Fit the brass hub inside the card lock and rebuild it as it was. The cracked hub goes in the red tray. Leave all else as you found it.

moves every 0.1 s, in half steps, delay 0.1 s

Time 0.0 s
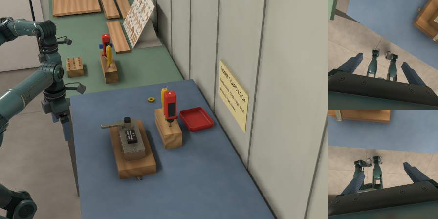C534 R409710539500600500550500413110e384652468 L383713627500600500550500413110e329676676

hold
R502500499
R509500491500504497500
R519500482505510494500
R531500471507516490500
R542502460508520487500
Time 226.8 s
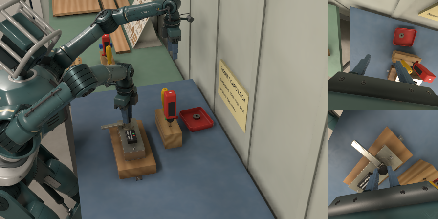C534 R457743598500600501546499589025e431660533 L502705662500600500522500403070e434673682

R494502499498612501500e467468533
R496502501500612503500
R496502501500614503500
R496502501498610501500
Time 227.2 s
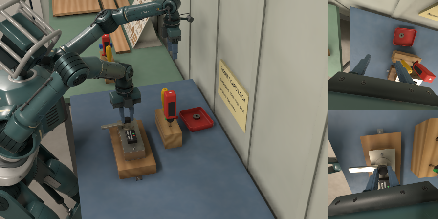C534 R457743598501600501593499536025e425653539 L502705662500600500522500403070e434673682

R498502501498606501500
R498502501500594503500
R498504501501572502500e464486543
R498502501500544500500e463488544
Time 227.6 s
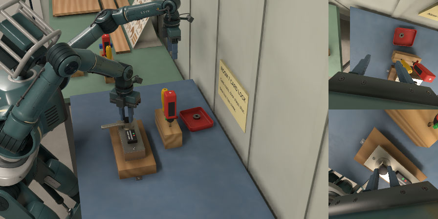C534 R456743598500600500589500454025e418649546 L502705662500600500522500403070e434673682

R500502500500518500500
hold
R500502500500500500500
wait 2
R500502500500498500510
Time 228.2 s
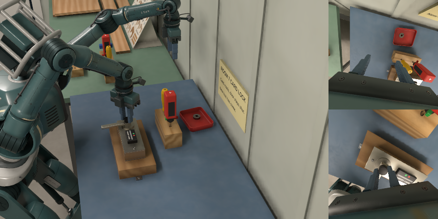C534 R456743598501600501582500442025e413647551 L502705662500600500522500403070e434673682

hold
hold
hold
R500500500500486500500
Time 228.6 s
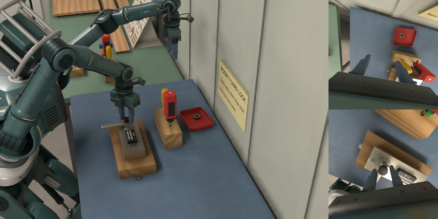C534 R456743598501600501582500443035e413647551 L502705662500600500522500403070e434673682

R500500500500462500500
R500500500500436500500
R500500500500412500500
R498500501500396500500e543522454
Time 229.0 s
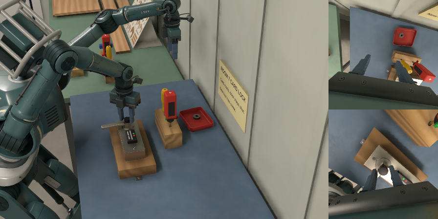C534 R456743598500600500594500466035e415648548 L502705662500600500522500403070e434673682

R500500500500390500500
R502500499500390500500
R500500500500388500500
R500500500500388500500
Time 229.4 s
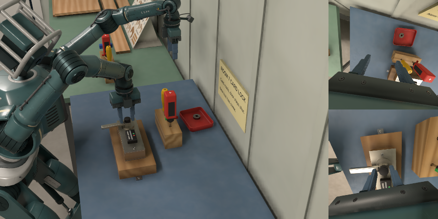C534 R456743598500600500590500543035e424653539 L502705662500600500522500403070e434673682

R500500500500388500500
R500500500500388500500
R500500500500388500500
R500500500500388500500
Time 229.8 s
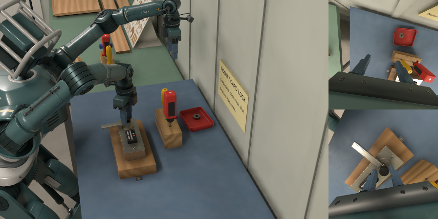C534 R456743598500600500528500596035e431659533 L502705662500600500522500403070e434673682

R500500500500386500500
R500500500500386500500
R500500500500386500500e517528486
R500500500501388502500
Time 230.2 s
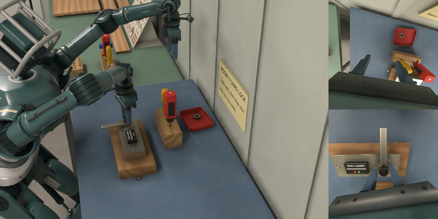C534 R456743598500600499448501585035e436667529 L502705662500600500522500403070e434673682

R500500500501388502500
R502500499500388500500
R500500500500388500500e511522492
R500500500500388500500
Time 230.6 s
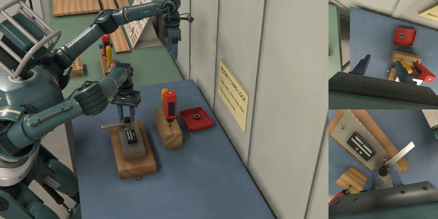C534 R456743598500600500402500519035e439673526 L502705662500600500522500403070e434673682

R500500500500386500500
R500502500500386500500
R500500500500386500500e508520494
R500500500500388500500
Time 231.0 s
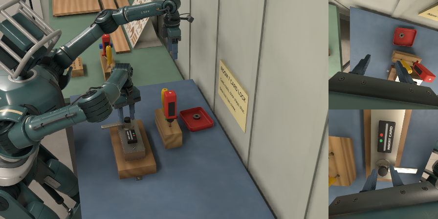C534 R456743598501600500414500448035e442679525 L502705662500600500522500403070e434673682

R500500500500388500500
R500500500500388500500
R500500500500388500500
R500500500500386500500e504516499
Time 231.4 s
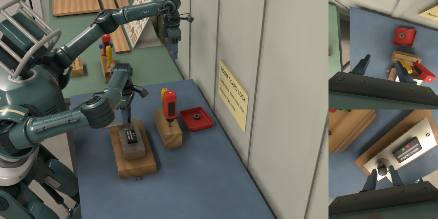C534 R456743598501600500491500400035e444683524 L502705662500600500522500403070e434673682

R500500500500386500500
R500500500500388500500
R500500500500394500500
R500500500500408500500
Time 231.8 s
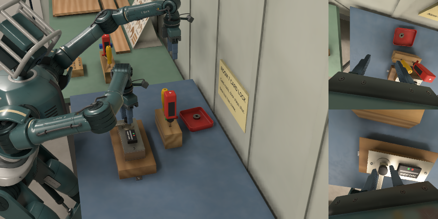C534 R456743598501600501560500420035e445687523 L502705662500600500522500403070e434673682

R500500500500428500500e502506499
R500500500500456500465
R500500500500480500500
hold
